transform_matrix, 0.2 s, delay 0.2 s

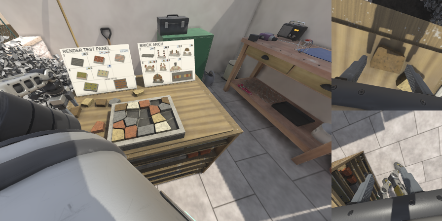R 345 -383 208, 0 0 -100, -72 -70 1, 58. L 130 717 45, 0 0 -100, 60 80 0, 84. Base. Head 37 47. Camera 103 48 497, 54 41 -73, 60 -80 0
right matrix: 0.699 -0.716 -0.004 0.345 -0.716 -0.699 -0.004 -0.383 0.000 0.006 -1.000 0.208; gripper: 0.058
left matrix: -0.802 0.598 0.001 0.130 0.598 0.802 0.000 0.717 -0.001 0.000 -1.000 0.045; gripper: 0.084
base: 0.000 0.000 0.000
head: 0.648 0.821

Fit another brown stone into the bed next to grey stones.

right matrix: 0.699 -0.716 -0.004 0.345 -0.716 -0.699 -0.005 -0.383 0.000 0.006 -1.000 0.208
left matrix: -0.802 0.598 0.000 0.130 0.598 0.802 0.001 0.716 0.001 0.001 -1.000 0.042; gripper: 0.044
